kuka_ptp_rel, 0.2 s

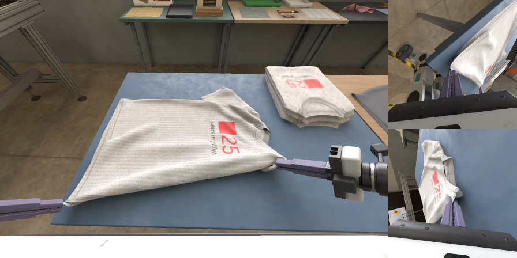R joints 84 107 -116 130 -56 27 -150, 337 -269 51, 44 65 -62, -48 -42 -77, 3. L joints 109 134 -118 125 115 -77 -129, 220 353 61, 24 -65 -72, 82 -26 51, 1. Torso joints 323. Base. Head 0 53. Camera 144 0 484, 61 0 -80, 0 -100 0

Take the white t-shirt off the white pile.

R: PTP_REL {A1 -0.12, A2 -0.02, A3 -0.11, A4 0.02, A5 -0.06, A6 -0.01, A7 0.08}
R: GRIP(4.9)
L: PTP_REL {A1 -1.89, A2 1.24, A3 -1.74, A4 0.23, A5 -1.12, A6 1.20, A7 -2.38}
L: GRIP(0.9)
